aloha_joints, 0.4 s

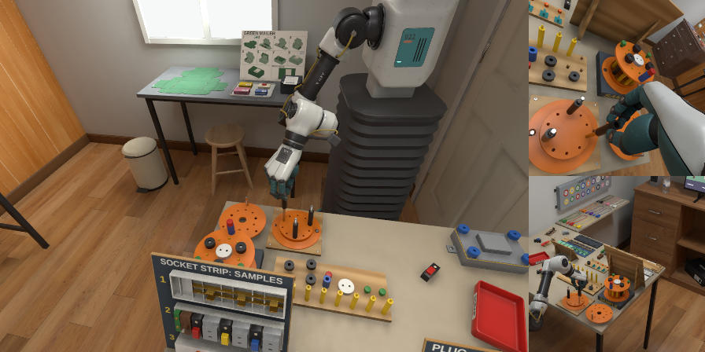R joints 0 30 125 5 -95 46, 404 -380 144, 0 0 -100, 81 -59 -1, 6, tips 15 36 124, 24 58 125, 6 57 125, -10 42 56, -22 42 51. Torso joints 387. Base. Camera 954 -385 685, -76 -7 -65, -6 100 -4
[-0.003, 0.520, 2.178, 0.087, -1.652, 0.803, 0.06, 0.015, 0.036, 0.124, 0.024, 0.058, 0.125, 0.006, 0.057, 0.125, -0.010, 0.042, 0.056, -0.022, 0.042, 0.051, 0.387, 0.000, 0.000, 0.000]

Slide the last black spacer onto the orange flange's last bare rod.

[-0.068, 0.436, 2.064, 0.000, -1.481, 0.777, 0.00, 0.016, 0.043, 0.122, 0.023, 0.053, 0.124, 0.006, 0.053, 0.123, -0.010, 0.042, 0.056, -0.021, 0.041, 0.051, 0.387, 0.000, 0.000, 0.000]
